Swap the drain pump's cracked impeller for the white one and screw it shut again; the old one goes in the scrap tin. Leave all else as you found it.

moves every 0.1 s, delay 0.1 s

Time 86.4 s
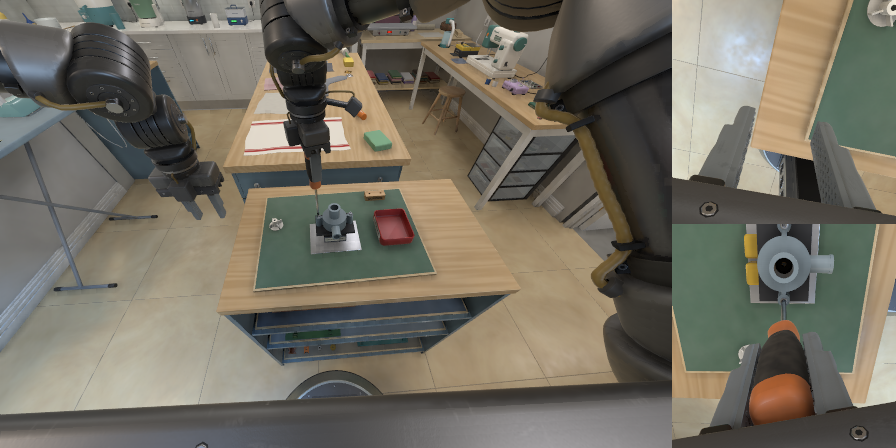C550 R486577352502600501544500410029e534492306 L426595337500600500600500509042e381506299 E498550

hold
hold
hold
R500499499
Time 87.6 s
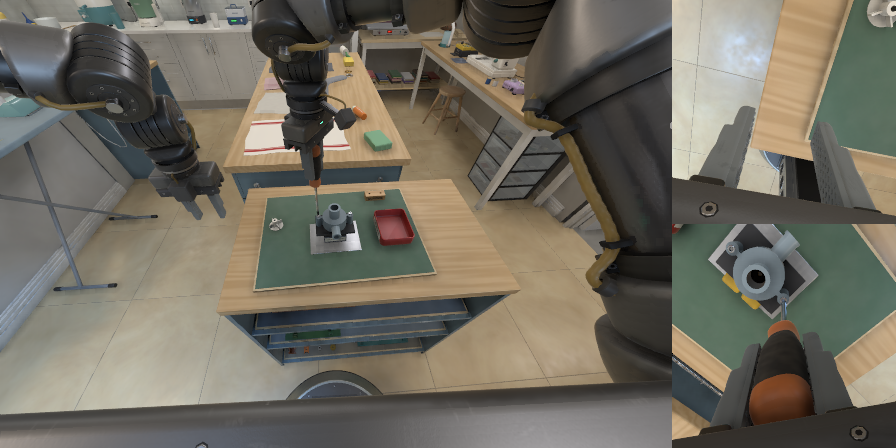C550 R486575351501600499439500421029e535498311 L426595337500600500600500509042e381506299 E498550

R499499499500564500500e500501501
R499499500500564500500e501499500
R500499500500563500500e503500501
R500500501500563500500e503500501
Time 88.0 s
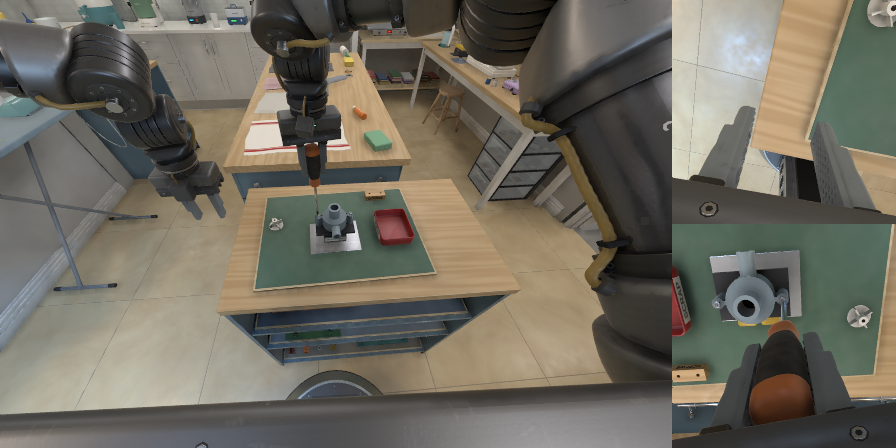C550 R486575351500600498400499495029e536498312 L426594337500600500600500509042e381506299 E498550

R500500501500564500500e503501501
R500500500500564500500e503500501
R500500500500564500500e503500501
R500499500500564500500e503499501
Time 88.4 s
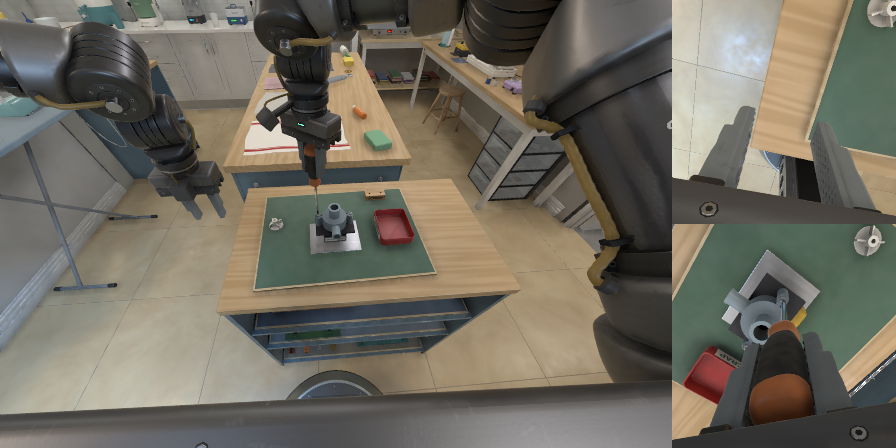C550 R486575352498600499431499573029e537498312 L426594337500600500600500509042e381506299 E498550

R500500500500564500500e502500501
R501500500500565500500e502500500
R501500500500565500500e501499499
R501499500500564500500e501498499
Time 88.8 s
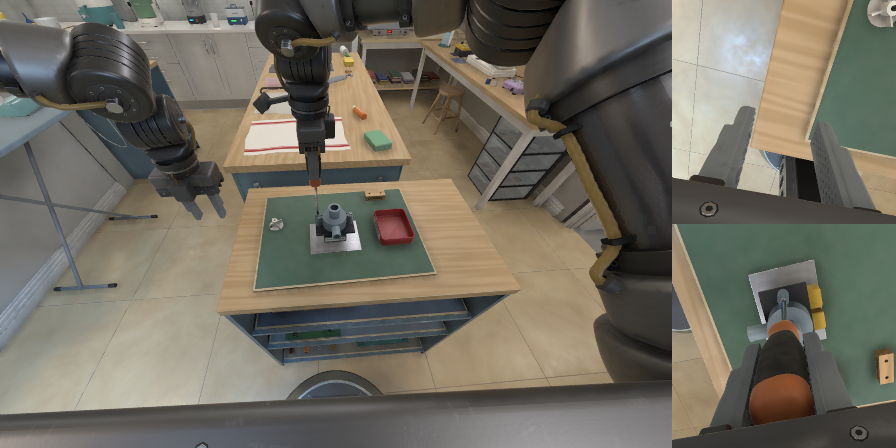C550 R486575352498600501511499599029e538498312 L426594337500600500600500509042e381506299 E498550

R501499500500564500500e500500500
R501500500500564500500e499500500
R501501500500560500500
R501504500500540500500
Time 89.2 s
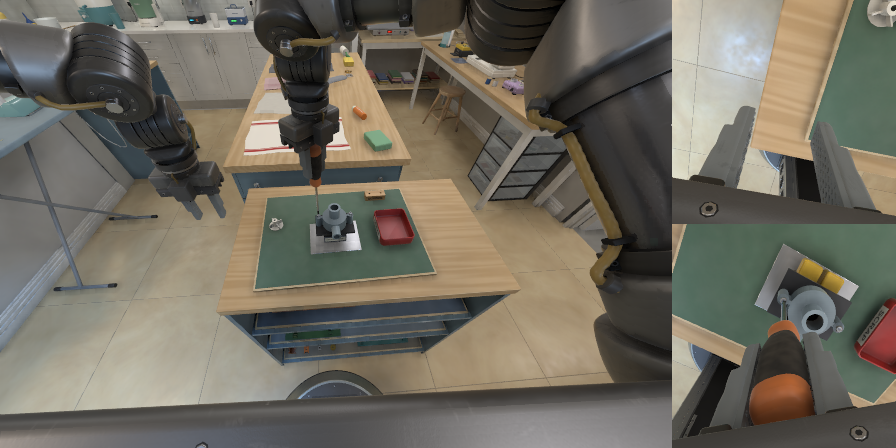C550 R486576352500600502582499557029e537499313 L426595337500600500600500509042e381506299 E498550

R500507500500513501500
R500506500500481500500e502498498
R500503500500456500500
R499503500500442500500
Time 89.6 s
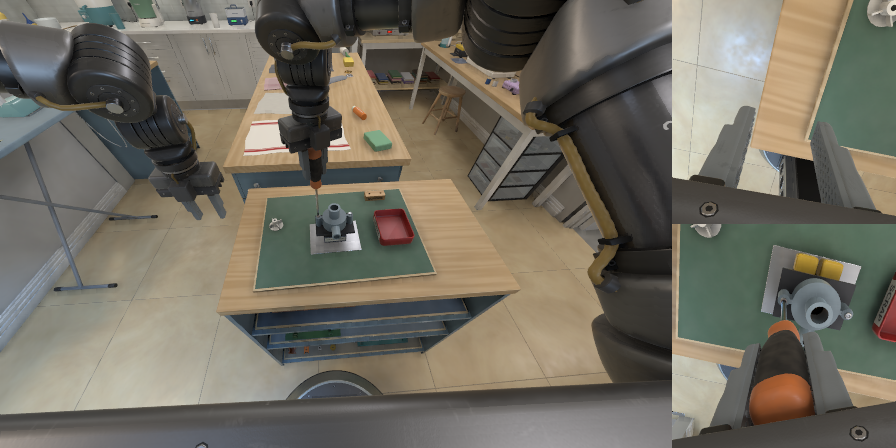C550 R486576352499600502575500566029e538498313 L426594337500600500600500509042e381506299 E498550

R499503500500438500500
R499503500500438500500
R499503500500437500500
R499503499501438500500
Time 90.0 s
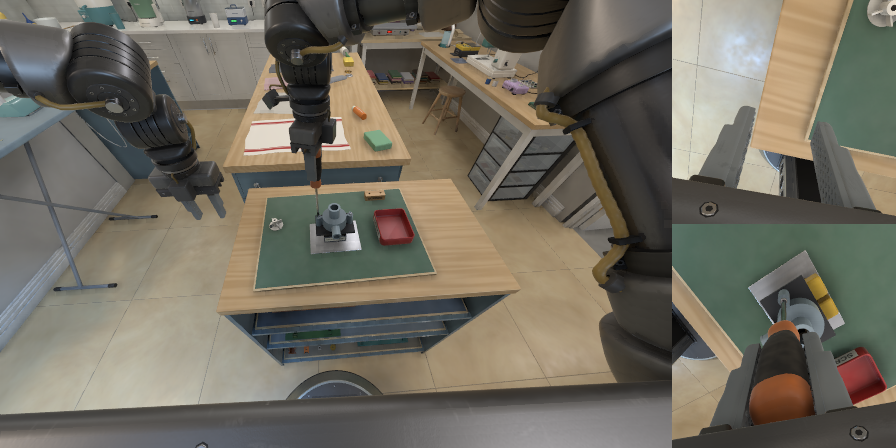C550 R486576352498600500502500600029e537495310 L426594337500600500600500509042e381506299 E498550

R499503499501438500500
R499503500500438500500
R500503500500437500500e495498497
R500503500500437500500e497501500
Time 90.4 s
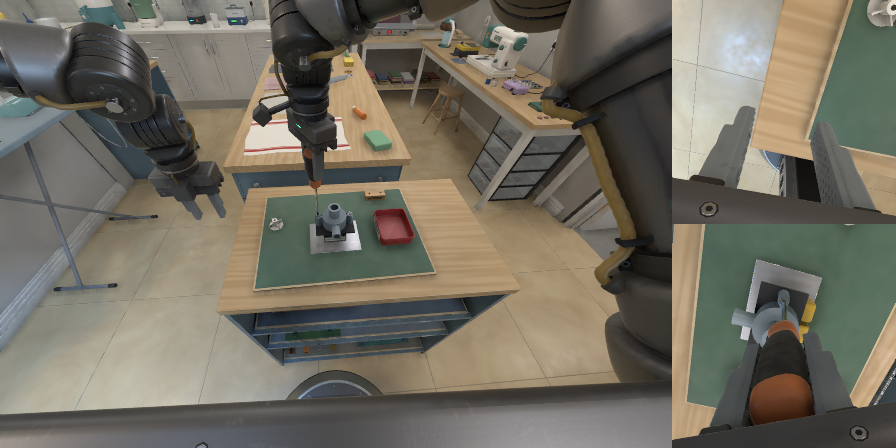C550 R486576352498600499428500570029e535492307 L426594337500600500600500509042e381506299 E498550

R500503499500437500500e498502502
R500503499500438500500e498501500
R500503499500438500500e498502500
R501503499500437500500e498502500
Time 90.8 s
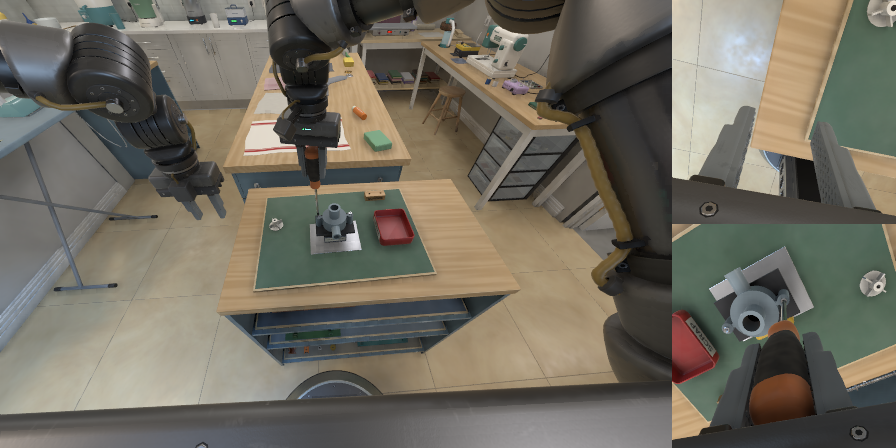C550 R486576351500600498400500494029e534492307 L426595337500600500600500509042e381506299 E498550

R501503500499437500500e499502501
R501503500499438500500e499502501
R501503500499438500500e499500500
R501503499500438500500e499500500
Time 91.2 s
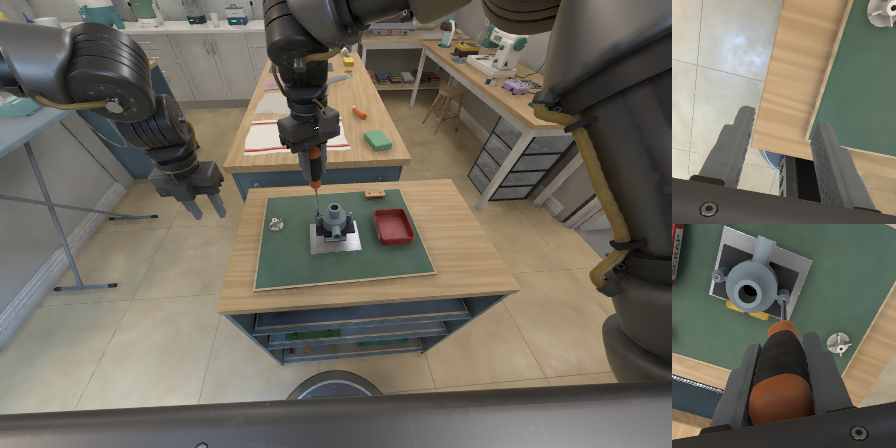C550 R486576351501600499437500422029e533492307 L426594337500600500600500509042e381506299 E498550

R501503499500438500500e500501501
R501503500500438500500e500501500
R501503501499438500500e500501501
R500503501499438500500e500500500
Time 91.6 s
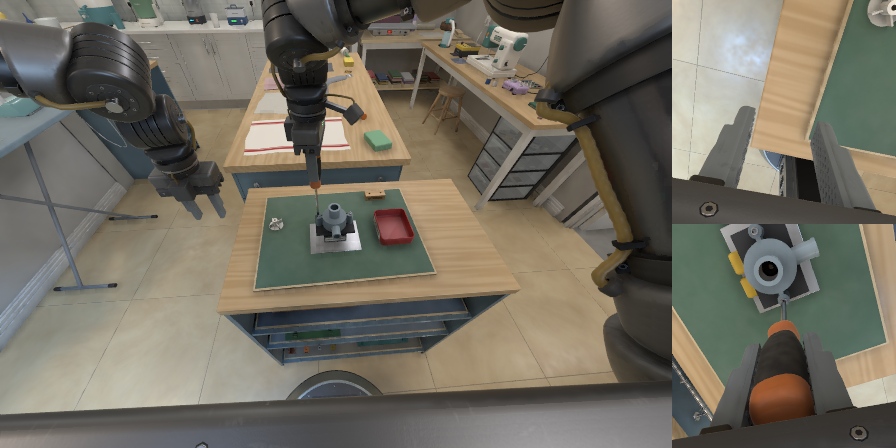C550 R486576352501600500514500401029e534492307 L426594337500600500600500509042e381506299 E498550

R500503500500441500500e500499500
R500503500500460500500
R500503500500481500500
hold
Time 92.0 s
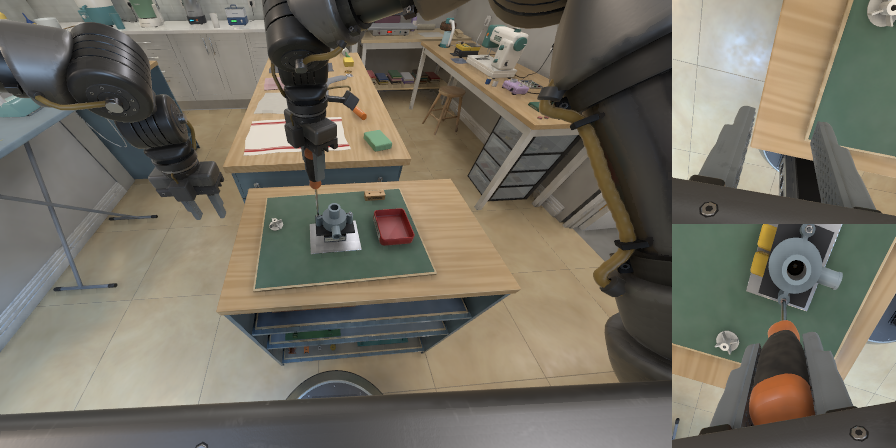C550 R486576352501600501564500423029e534491306 L426594337500600500600500509042e381506299 E498550

hold
R500491500
R500478500
R501466500500500500500
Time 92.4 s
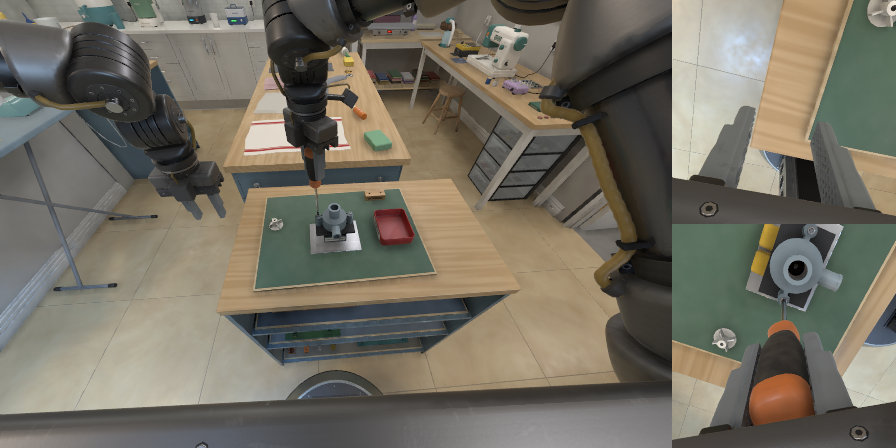C550 R486573351501600501564500424029e533489304 L426595337500600500600500509042e381506298 E498550

R505465498
R518471495500502500500
R533481493500504500500
R546491491500505500500
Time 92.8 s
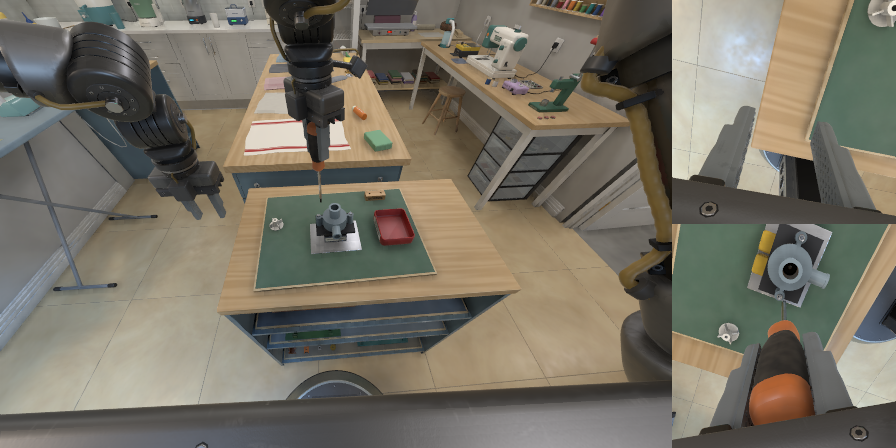C550 R493562350501600501563500422029e539483300 L426594337500600500600500509042e382506299 E498550

R554497489500506500500
R556499488500507500500
R556499488499507500500
R555499488499507499500
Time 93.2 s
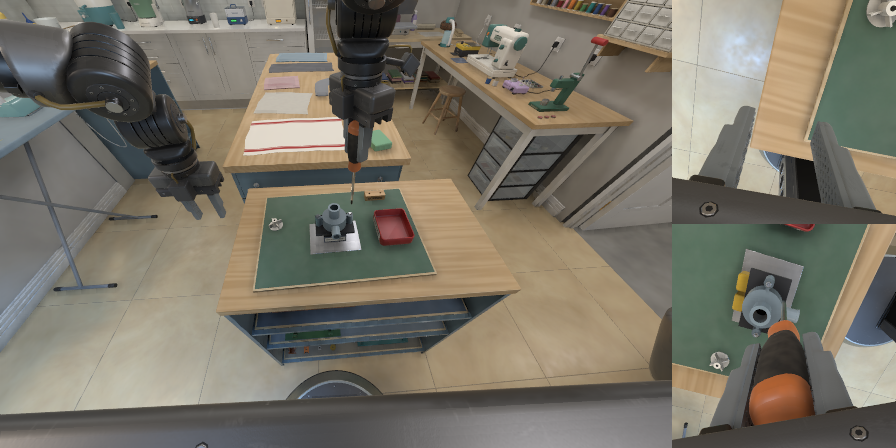C550 R513561346501600501555500417029e559477298 L426594337500600500600500509042e381506299 E498550

R555499488499507499500e553498496
R555499488500507500500e555503496
R556500488500506500500e556507496
R557500488500506500500e553508492
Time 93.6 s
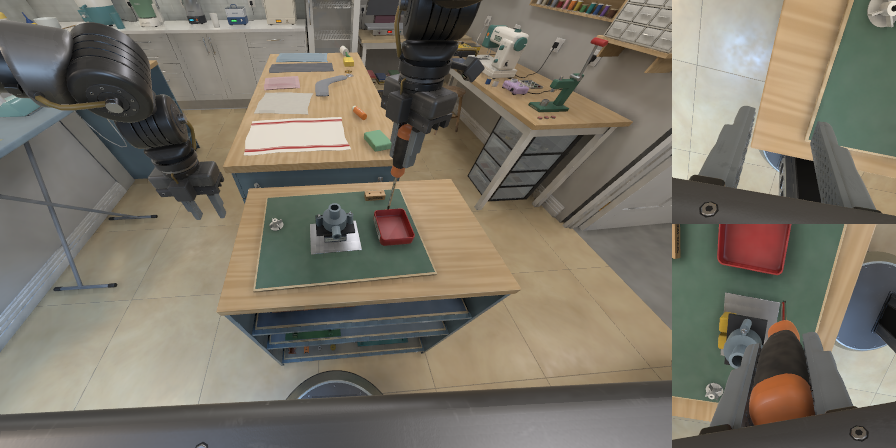C550 R535561341501600501548500412029e581477296 L426594337500600500600500509042e381506299 E498550

R556499488500507499500e549506488
R555499488500507499500e544504483
R554499488500507499500e541503480
R554499488499507500500e540504478
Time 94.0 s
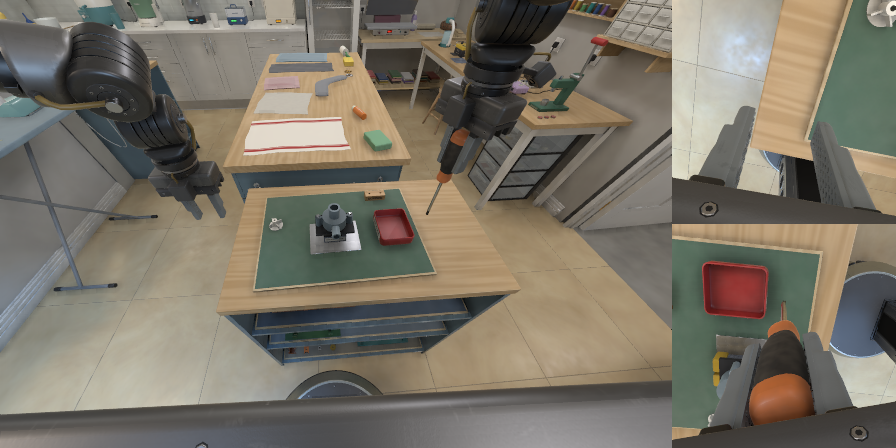C550 R557561337502600501539500408029e599480290 L426594337500600500600500509042e381506299 E498550

R555499488499506500500e538506477
R555500489500506500500e536507476
R552500489500506499500
R543499491500506499500
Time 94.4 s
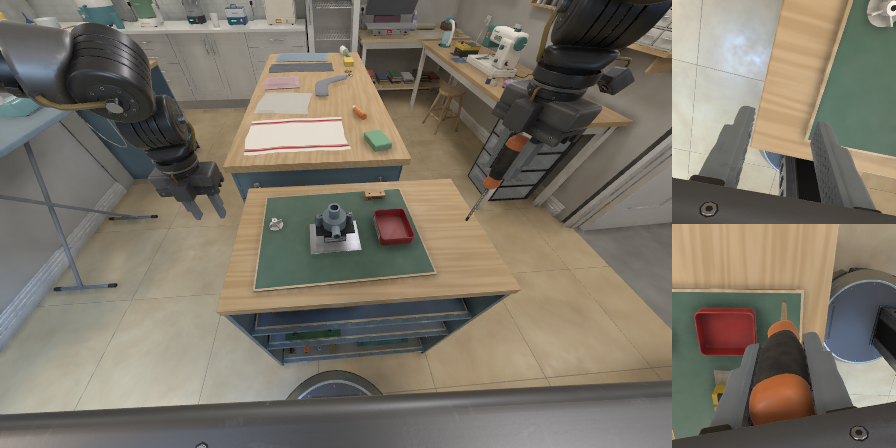C550 R578561332501600500531500405029e614483281 L426595337500600500600500509042e381506299 E498550

R531499493
R517499496500502500500
hold
hold
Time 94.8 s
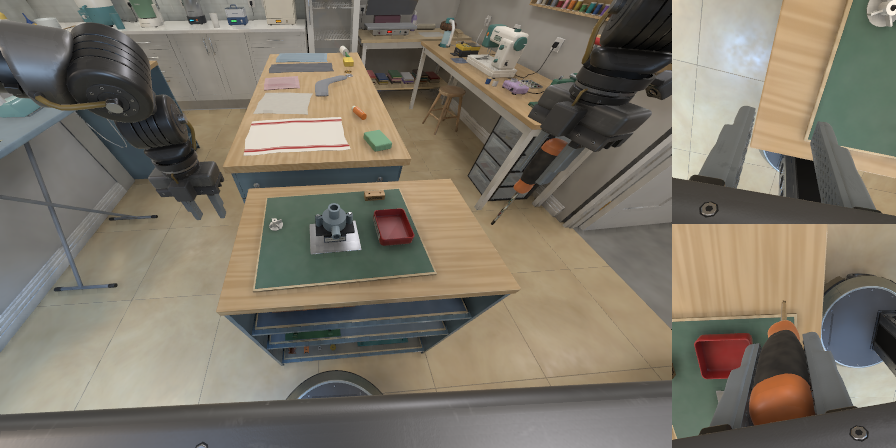C550 R587561330501600500528500404029e619484277 L426595337500600500600500509042e381506299 E498550

hold
hold
B500500499
B500500489
B500500471
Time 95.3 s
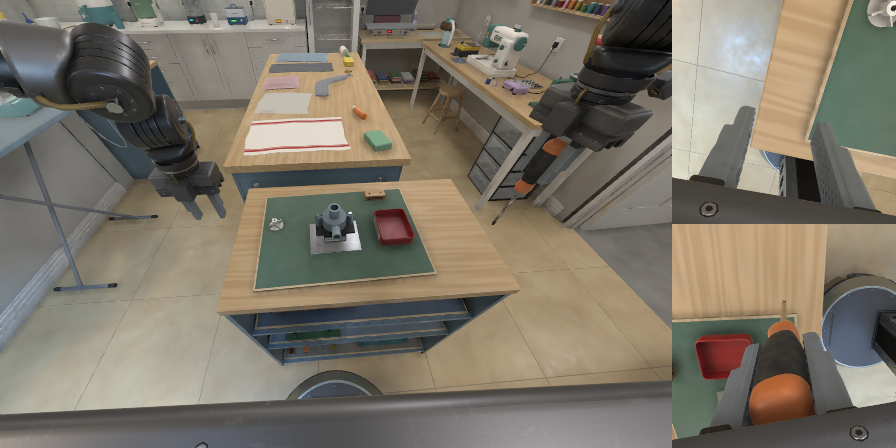C550 R587561330501600500528500404029e619484276 L426595337500600500600500509042e382506300 E498550

R502500499500501500500 L502500500 B500500454
B500500447
B500500451
B500500465
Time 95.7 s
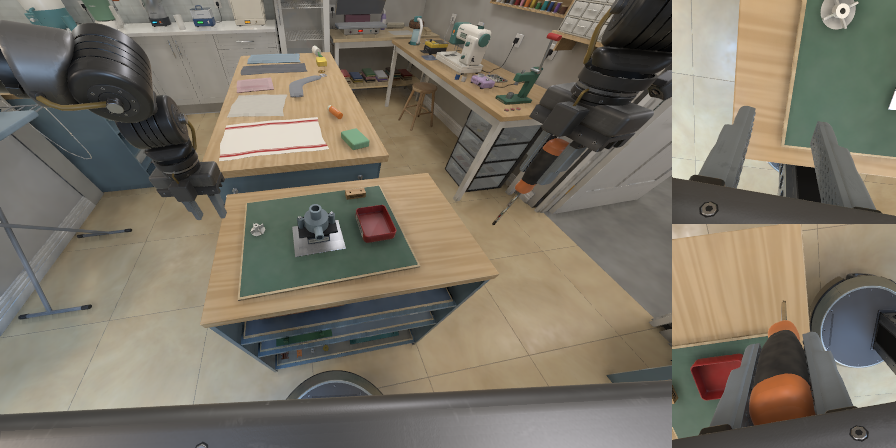C550 R587561330501600500527500404029e620484274 L426595337500600500600500509042e382506301 E498550

B500500484
R495498501 L495501499
hold
hold
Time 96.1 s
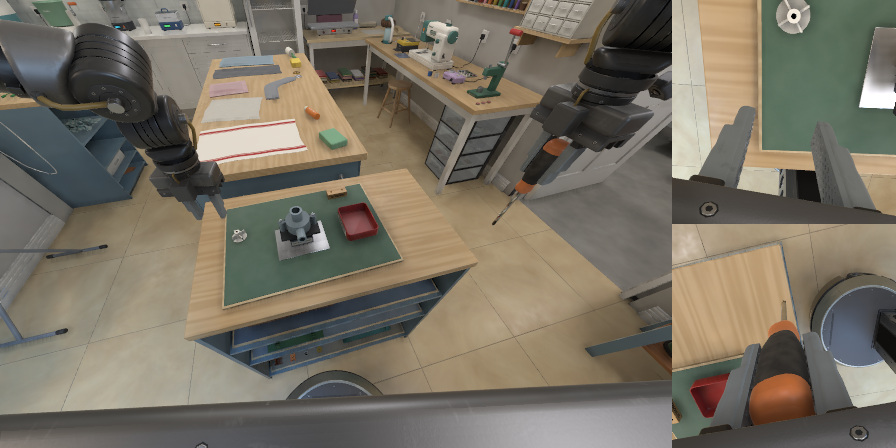C550 R587561330502600500527500404029e619484277 L426595337500600500600500510042e381506299 E498550

hold
R502500499
hold
hold
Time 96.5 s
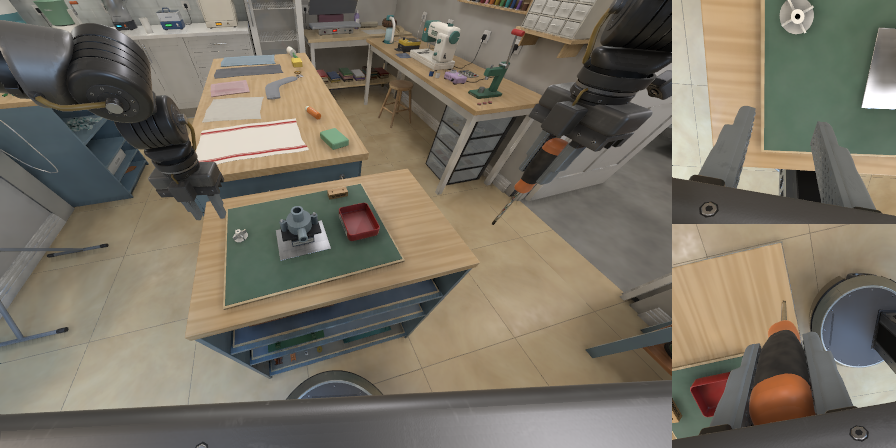C550 R587561330501600500527500404029e618484277 L426595337500600500600500509042e381506299 E498550

hold
hold
hold
L515501504500498500500
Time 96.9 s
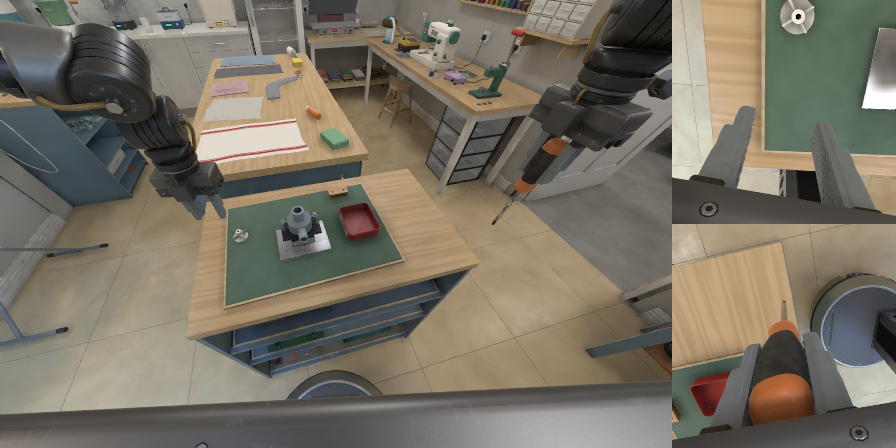C550 R587561330502600500527500404029e619484277 L426595337500600500600500509042e381506299 E498550

L530503508500497500500
L545505513500495500500
L553505516500494500500
L558506517500494500500
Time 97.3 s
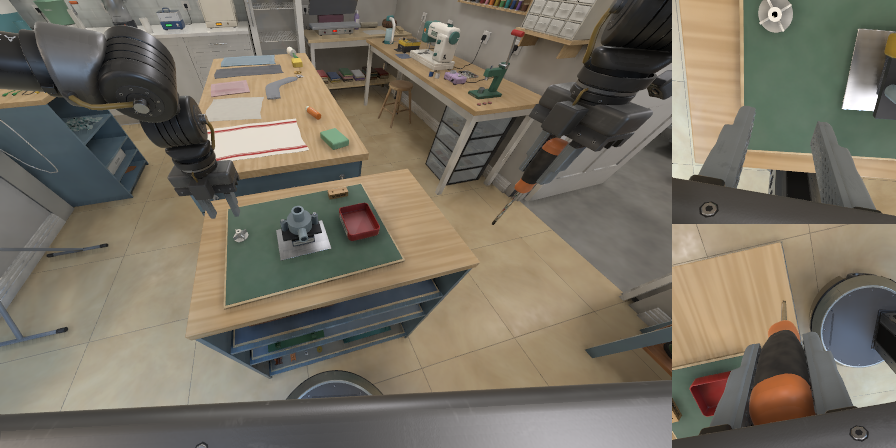C550 R587561330502600500527500404029e619484277 L438596340500600500599500515042e394507307 E498550

L559506516500494500500e553503524
L558506516501493500500e554504521
L554505515501494500500e552505517
L546504513501495500500
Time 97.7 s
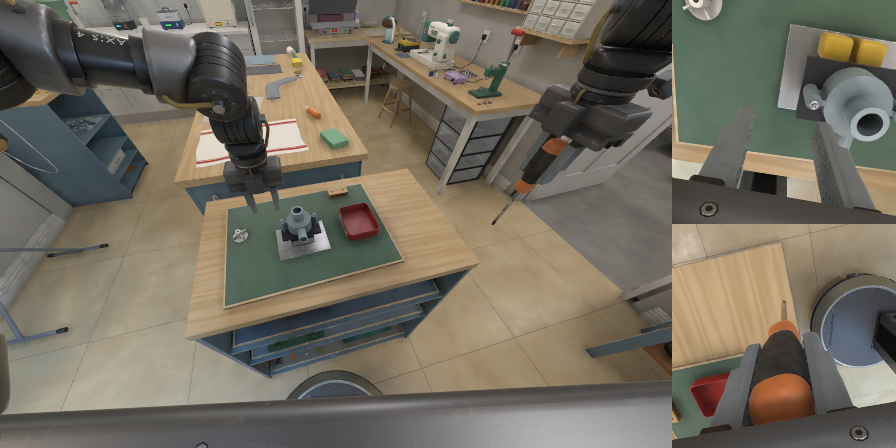C550 R587561330502600500527500404029e619484277 L461598347499600500597501523042e414509316 E498550

L534504509500496500500
L519502505
hold
hold
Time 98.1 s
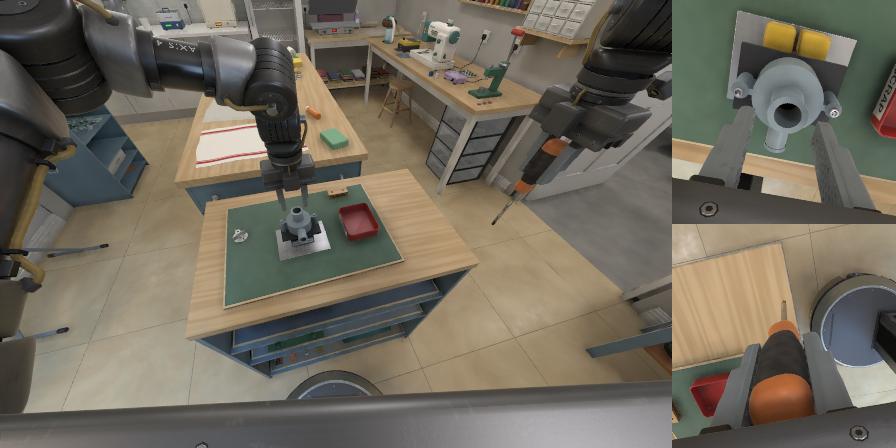C550 R587561330501600500527500404029e619484277 L473600350499600500596501528042e424511318 E498550

hold
hold
hold
L501510500
